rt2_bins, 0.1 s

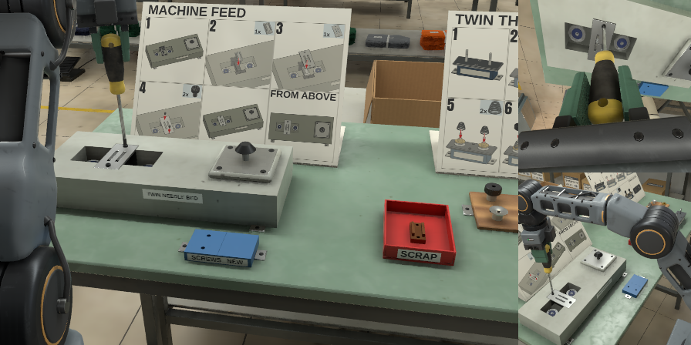R 580 72 232, -6 -3 -100, 35 -94 0, 31. Base. Camera -324 -314 516, 87 13 -48, 15 -99 -1

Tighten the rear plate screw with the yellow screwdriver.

0 128 128 128 128 128 102 255 128 128 128
